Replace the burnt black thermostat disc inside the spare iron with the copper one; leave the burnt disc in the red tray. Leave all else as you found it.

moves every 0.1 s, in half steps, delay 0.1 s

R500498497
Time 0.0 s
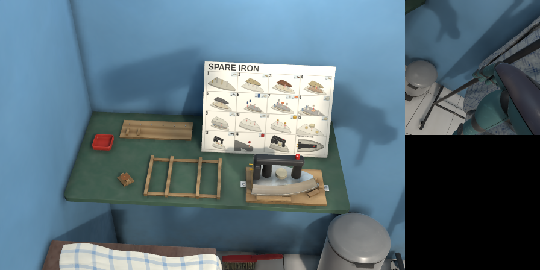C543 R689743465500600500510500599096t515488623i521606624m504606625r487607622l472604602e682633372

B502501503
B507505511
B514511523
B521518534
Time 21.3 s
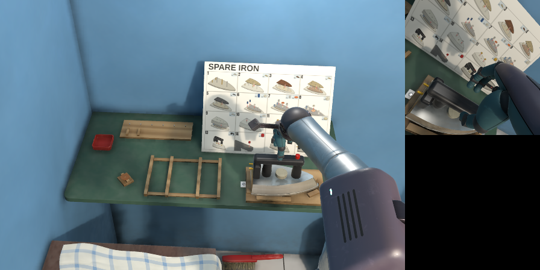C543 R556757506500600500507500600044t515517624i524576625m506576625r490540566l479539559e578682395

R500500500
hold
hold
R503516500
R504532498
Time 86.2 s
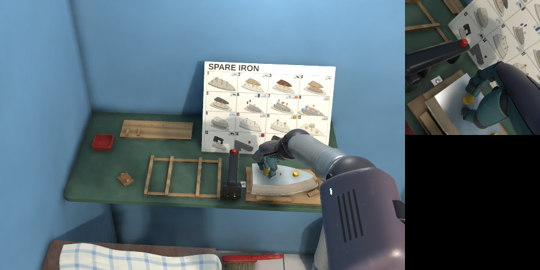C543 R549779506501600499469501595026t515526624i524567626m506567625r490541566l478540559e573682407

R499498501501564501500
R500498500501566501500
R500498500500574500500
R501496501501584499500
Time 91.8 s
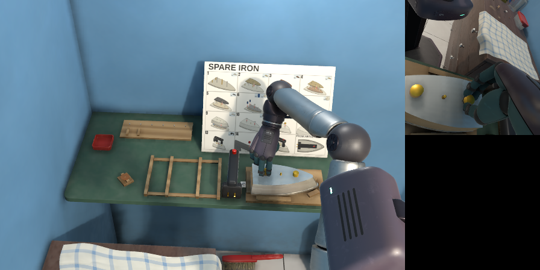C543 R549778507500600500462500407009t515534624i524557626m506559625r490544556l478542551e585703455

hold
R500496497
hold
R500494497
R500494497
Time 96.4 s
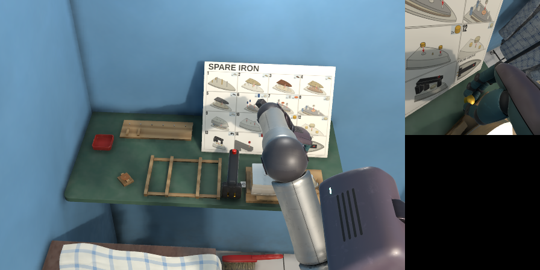C543 R573785530500600500594500534009t514534624i524556625m506559625r490544556l478542551e543697437

R506556500t503513496m499493497
R501540499
R501522499
hold
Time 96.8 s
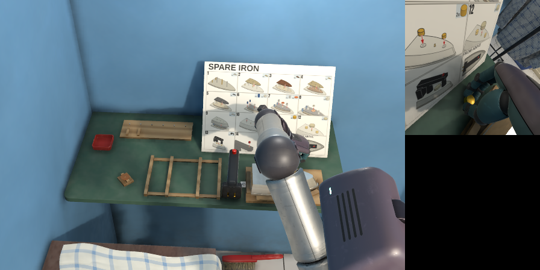C543 R573793530500600500596500529008t515534624i524556625m505558625r490544556l478542551e542700441

hold
hold
Rt501511497i499494498m500495498
Rt500505499i499498499m500498499
Rt500499500i500501500m500501500
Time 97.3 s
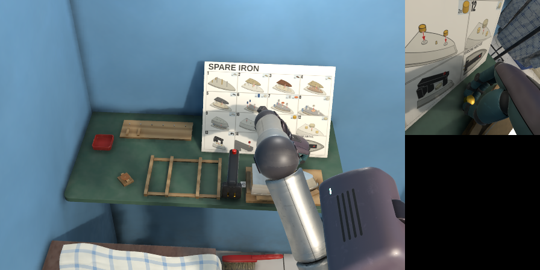C543 R573793530500600500596500529009t516534624i524556625m505558625r490544556l478542551e542700441

Rt500497500i500503500m500503500
Rt500495500i500504500m500505500
Rt500492500i500511500m500509500r500498504l501499503
Rt500494500i500509500r500499503l500499503
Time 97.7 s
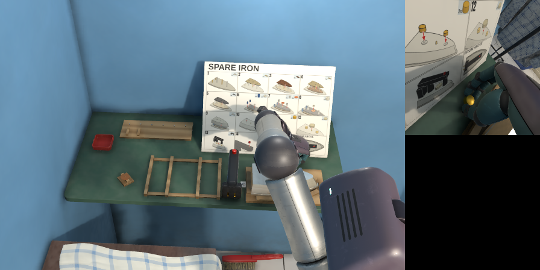C543 R573793530500600500596500529017t515530624i524560625m505562625r490543556l478542551e542700441

Rt500497500i500506500m501504500r500498507l501498506
Rr500499504l500499504
Rr500500504l500500503
R501498499r500500502l500500502
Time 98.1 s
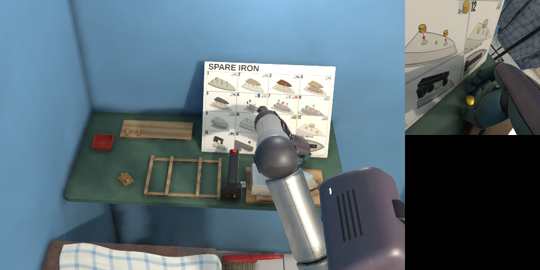C543 R573793530500600500596500529028t515525624i524568625m506568625r490541562l478540557e542700441

R501478499500504500500r500500502
R501454496500508500500r500500502
R499436483500524500500r500500502l501500501
R497434468500544500500r500499501
R496444451500566500500r500499501
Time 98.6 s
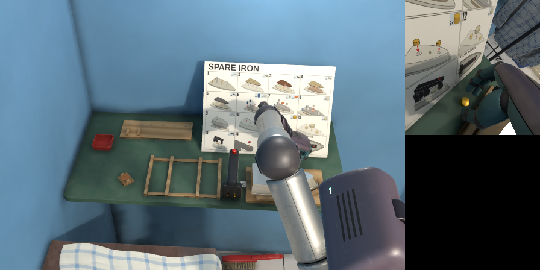C543 R573787530500600500597500525028t515525624i524568625m506568625r490541565l478540558e542699439

R494454438500584500500l500499501
R493462432500594500500
R495466428500600500500
R493466427500600500500
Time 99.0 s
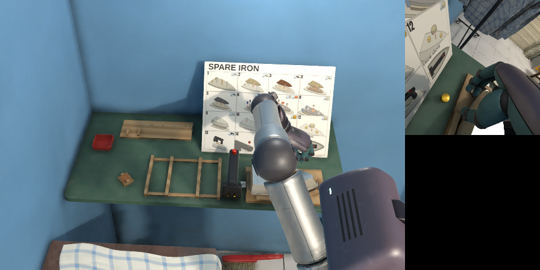C543 R572779521500600500599500484028t515525624i524568625m506568625r490540566l479539559e540699439

R492466428499600501500
R494470438499586501500
R494478449499570501500
R498486466497546500500
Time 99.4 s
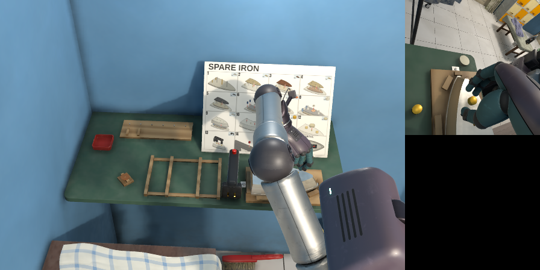C543 R571773509500600501573500431028t515525624i524568625m506568625r490540566l478539560e539701440

hold
hold
R503500497500504500500
R501500499
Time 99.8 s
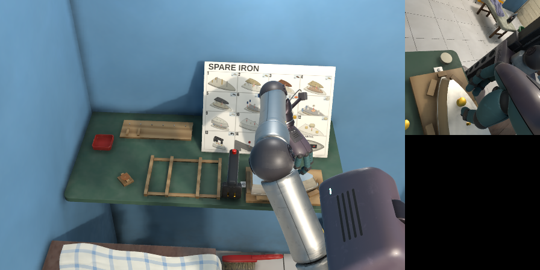C543 R570772506500600500562500421028t515525624i524568625m506568625r490540566l478539560e539701441

hold
hold
R501512499
R504526498
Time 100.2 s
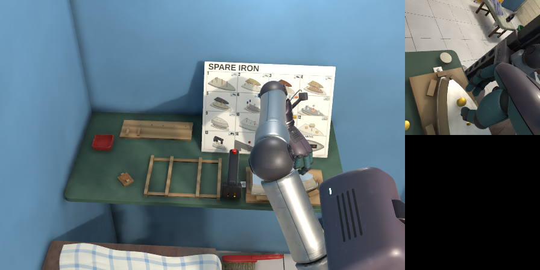C543 R570772506500600500561500421028t515525624i524568625m506568625r490540566l478539560e539701441

R504538498
R504538498501502501500
R501528499
hold
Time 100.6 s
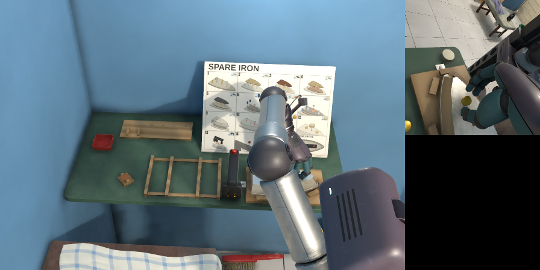C543 R571778506500600500560500420028t515525624i524568625m506568625r490540566l478539560e538703442

hold
Rt500505500i500495500m500495500
hold
Rt500505500i500495500m500495500
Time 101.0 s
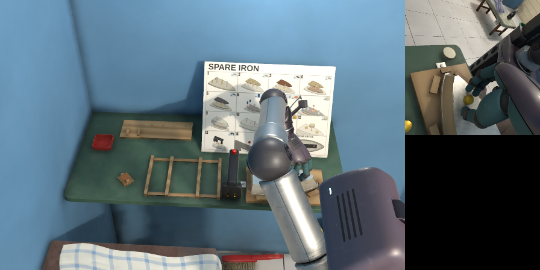C543 R571779506500600500560500420023t515527624i524566625m506566625r490540566l478539560e538703443

Rt500504500i500495500m500495500
Rt500504500i500495500m500495500
Rt500504500i500495500m500495500
Rt500505500m500500499
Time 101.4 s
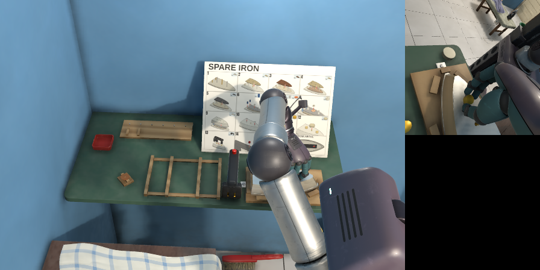C543 R571779506500600500560500420013t515532625i524560626m506560626r490540566l478539560e538703443

Rt500505499i499497499m500497499
Rt501512496i498494498m499494497r500500498l501501498
Rt501517493i498492496m499490496r500500497
Rt501513495i499493497m499492497l501501497
Rt501514495i499492497m500492497r500500497
Rt501513496r500500497l500500498
Rt501514496l500500498
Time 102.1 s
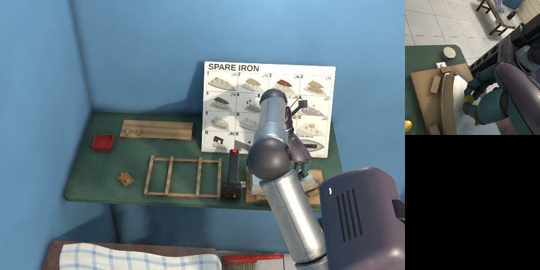C543 R571779506500600500560500420010t515534624i524559625m506559625r490540562l479540556e538703443

Ri498492498m500492497r500500497l500500498
hold
Rt501515495r500501497l500501498
R501498499500498500500
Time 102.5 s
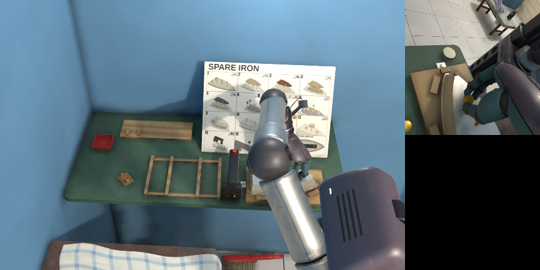C543 R571779506500600500560500420010t515534624i524559626m506559625r490540559l479540554e538703443

R503498497
R503498497500474500500r499501498l500501498
R503498497500434500500
R501498496500396500500
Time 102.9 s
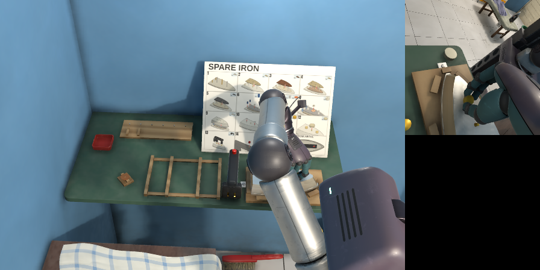C543 R571779506500600500570500428010t516534624i524558626m506559625r490542557l478541551e538701440

R501498496500374500500t500514495r500502499e533436403
R501498499499364499500t499515495
R501498499500362497500t499518494i498491497
R501498499501360499500t499520493m499492497
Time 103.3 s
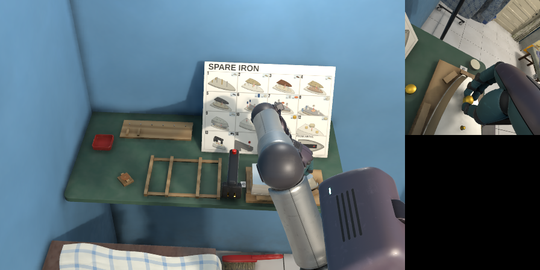C543 R571779505499600500598501483010t517533624i524558626m506558625r490543556l478542551e542693428

R501498499501360499500t499521492i498490496m499492496
R500498497500362500500
R500498497500362500500m500492496
R500498497501374499500
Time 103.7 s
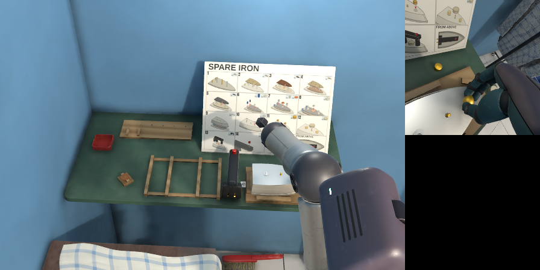C543 R571779505500600499582501557009t516534624i524558625m505558625r490543556l478542551e557684413

R501498499503394500500
R503498497503412500500
R504498498503424500500
R503498500503432500500t498516495i498492497
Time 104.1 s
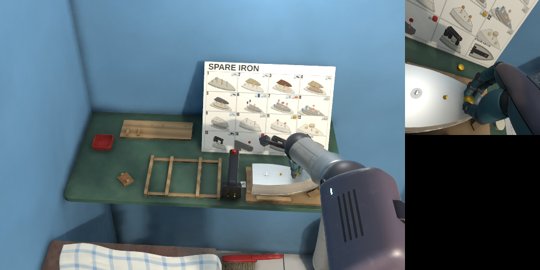C543 R571779505500600499536501593008t516535624i524558625m505559625r490543556l478542551e569682404

R503498500501436499500t499517494i498490497
R503498500500440500500t498516495i498491497
R504498498500440500500t499514495i499492497m500492496
R503498500500440500500t499515495
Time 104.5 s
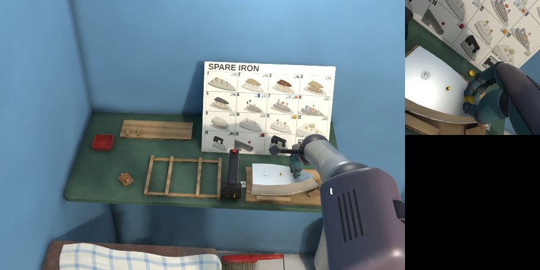C543 R571779505500600499501501600009t515535624i524558626m505559625r490543556l478542551e572681402

R503498500501436499500t499517494i498491497m500490496
R503498500501428501500t499519493i497490496m500490495
R503498500501422501500e504504544
R501498501501410501500m500489495
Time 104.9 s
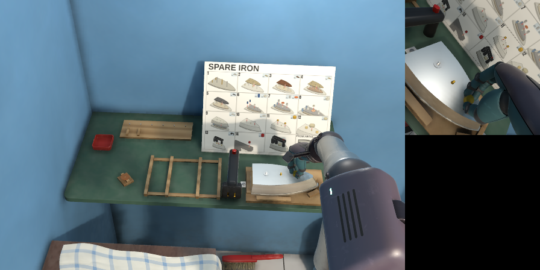C543 R571779505501600499465501594008t515535624i524558625m505559625r490543556l478542551e572682405

R501498501501392501500
R501498501501376501500
R501498501500366503500
R501500501500362503500
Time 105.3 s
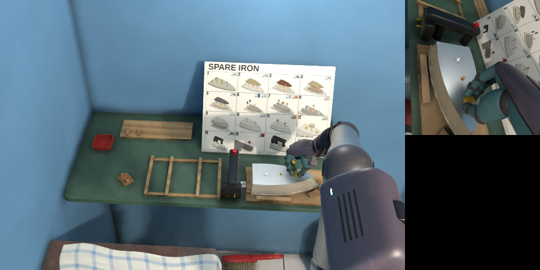C543 R571779505501600500419501558008t515535624i524558625m505559625r490543556l478542551e572683417

R500500500499360501500
R500500500499360501500
R499500499497360500500
R500500497497360500500
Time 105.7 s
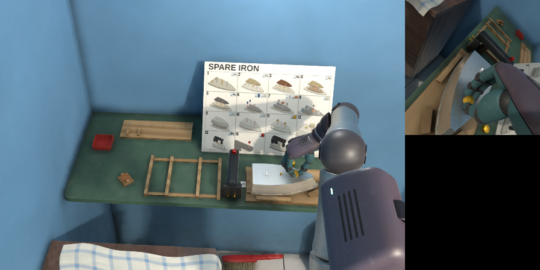C543 R571779505500600501401501485009t515534624i524558625m505558625r490543556l478542551e575689435

R500500497497360500500
R500498497497380500500t499511497i499495499m500495498
R499498499497418500500t500501500i500499500m500499500
Rt500498500i500502500m500502500
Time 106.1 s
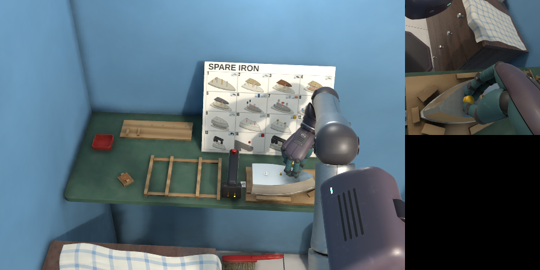C543 R571779506499600501436500423009t515534625i524558625m505558625r490543556l478542551e575696447

R500500497t500496500i500504500m500504500
Rt499493499i500508499m500509499r500499502l500499501
R501500496500498497500t499493500i500509500m500508500r500498504l500499504
R503498497t499496500i500506500m501505500r500496505l500499503
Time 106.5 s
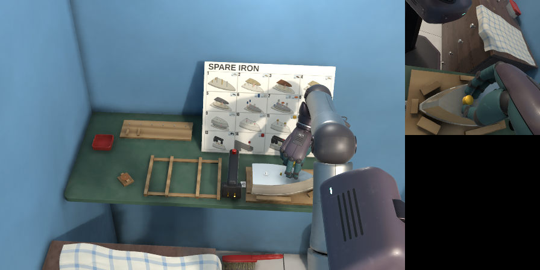C543 R571779505499600500445500416021t515528624i524564625m505564625r490543557l478541552e574697449

Rt500499500i500502500r500498506l501499505
Rt500501500r500500504l500500503
R501498499500512500500r500501503l500500503
R501498499500530500500r500500502l500500502
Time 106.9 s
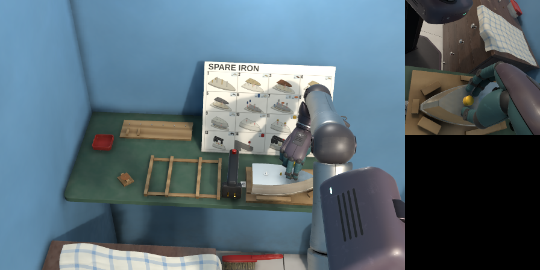C543 R571779505500600500445500416027t515526624i524567625m506567625r490540563l478540557e574697449

R501498499500568500500r500500502e503486479
R503498497500604500500r500500502
R501498499500630500500l501500501
R501496499500640500500
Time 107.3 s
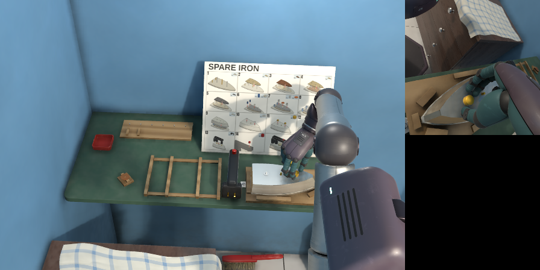C543 R571779505501600500418501443026t515526625i524567625m506567625r490541565l478540558e575695446

R501496499501644501500l501499501
R500496497501646501500
R501498496501646501500
R501498496501646501500
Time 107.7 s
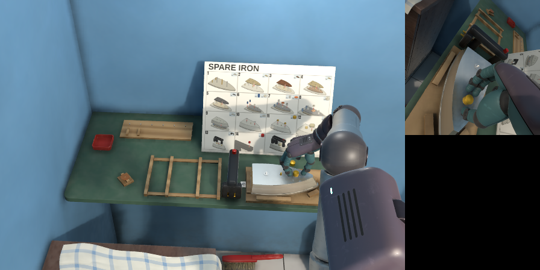C543 R571779506501600499402501520026t515526625i524567625m506567625r490541566l479539559e574688432

R503498497503636500500
R501498499503624500500
R501498499503610500500
R499498499503590500500
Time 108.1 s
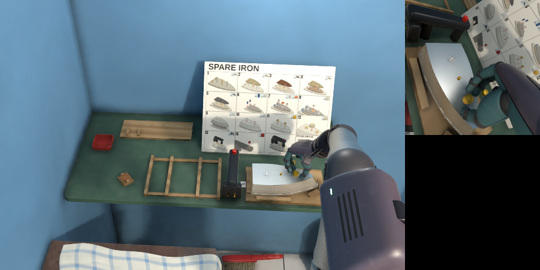C543 R571779505500600499443501582026t515526625i524567625m506567625r490541566l479539559e572683413

R499496499503574500500
R499496499503562500500
R499498501503558500500
R499498501500558500500
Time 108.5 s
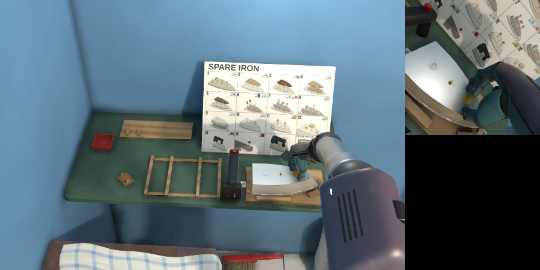C543 R571779505500600499482501598026t515526625i524567625m506567625r490541566l479539559e573682404

R499498501501558501500
R499498501500558500500
R500498500503558500500
R501498501501558499500
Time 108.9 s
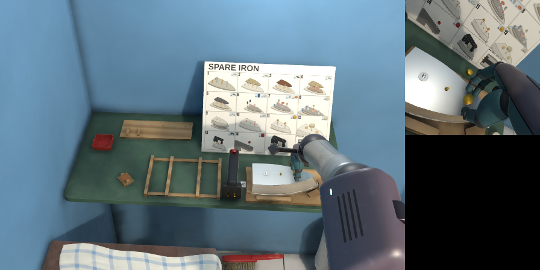C543 R571779505500600499514501599026t515526625i524567625m506567625r490541566l479539559e573682402

R501500501501564499500
R503500503500582500500
R501498501501602499500
R501498501503620500500
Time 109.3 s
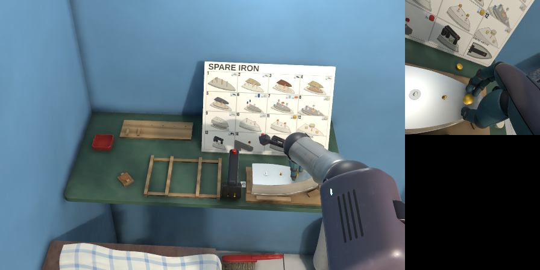C543 R571779505500600499550501587026t515526625i524567625m506567625r490541566l479539559e571682404

R501498501503634500500
R501498501501642499500e403532590
R500500500500646500500
R499500499500646500500
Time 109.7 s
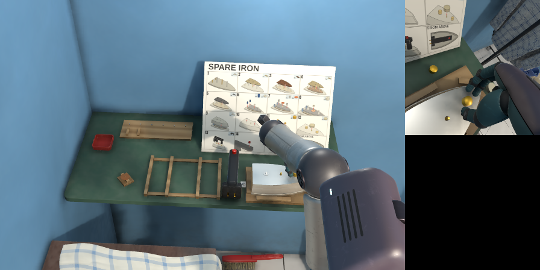C543 R572779505500600500598500521026t515526625i524567625m506567625r490541566l479539559e556686419

R499502499500646500500t500503500i500499500m500498500
R500502497499646501500t500506500i500496500m500495500
R501502499499646501500
R500500500499614501500t500505500i500496500m500495500
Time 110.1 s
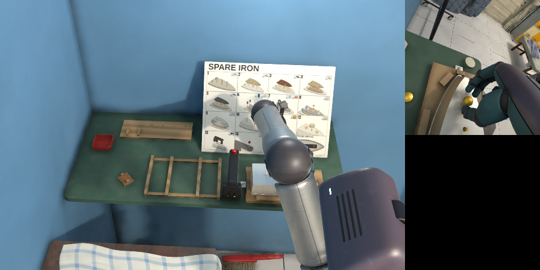C543 R571779505501600501587499452020t515529625i524565625m506564625r490541566l479539559e546693432

Rt500500499i500496500m500495500
Ri500496500m500495500
R503500497500506503500t501499500i500496500m500495500
R501500499500498503500i500496500m500499500
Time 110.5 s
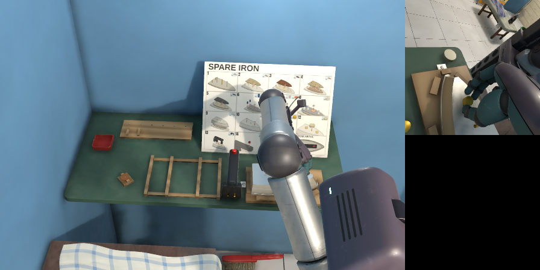C543 R571779505501600500562499422015t514530624i524560625m506559626r490541566l479539559e543700442

R500500500500494503500i500496500
R500500500501464501500i500496501m500501500
R500500500500420500500i500497500
R500498497500382500500t500507499i499498499m500496499
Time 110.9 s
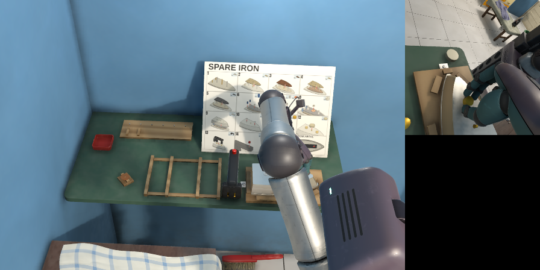C543 R571779505500600500570500428014t515530625i524557626m507559626r490541566l479539559e544699441

R500498497500360500500t501512497i498496498m499494498r500500497l500500498e545436398
R499498499500352500500t501516495i498494497m499492496
R499498499500350500500r500500497l501500497
R500498497501350499500t499515495i499491497m500493497r500500497l501501497
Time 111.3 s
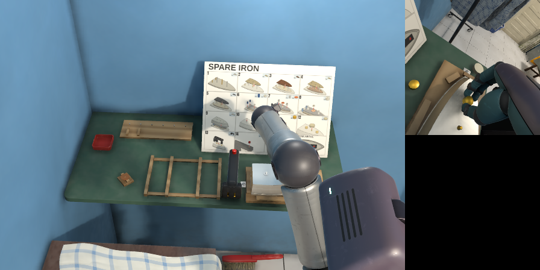C543 R571779505499600500600501495010t517532624i523557625m506557625r490541564l479539558e549690427

R500498497501350499500r500500497
R500496497501360499500r500500497l500500498
R500496497501376499500t498514496r500500497l500500498
R500498497501388499500
